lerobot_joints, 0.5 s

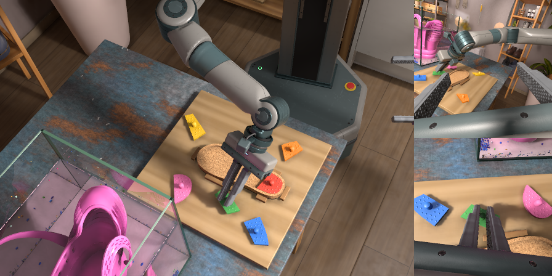R joints 79 9 -94 72 -137 83 96, 813 -62 51, 55 -27 -79, -44 -90 0, 13. L joints 15 58 -6 108 -42 62 -44, 532 269 259, 20 -98 -7, -90 -21 38, 128. Torso joints 643. Camera 1275 127 1124, -49 -23 -84, -32 95 -7
{"right_j1.pos": 79.1, "right_j2.pos": 9.3, "right_j3.pos": -94.1, "right_j4.pos": 71.7, "right_j5.pos": -136.9, "right_j6.pos": 82.8, "right_j7.pos": 95.5, "right_grip.pos": 10, "left_j1.pos": 15.1, "left_j2.pos": 58.3, "left_j3.pos": -6.3, "left_j4.pos": 108.4, "left_j5.pos": -42.2, "left_j6.pos": 61.7, "left_j7.pos": -44.3, "left_grip.pos": 100, "t1.pos": 643.4}

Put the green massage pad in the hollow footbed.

{"right_j1.pos": 82.9, "right_j2.pos": 17.5, "right_j3.pos": -93.5, "right_j4.pos": 91.0, "right_j5.pos": -135.2, "right_j6.pos": 80.1, "right_j7.pos": 86.4, "right_grip.pos": 0, "left_j1.pos": 15.1, "left_j2.pos": 58.3, "left_j3.pos": -6.3, "left_j4.pos": 108.4, "left_j5.pos": -42.2, "left_j6.pos": 61.7, "left_j7.pos": -44.3, "left_grip.pos": 100, "t1.pos": 643.4}
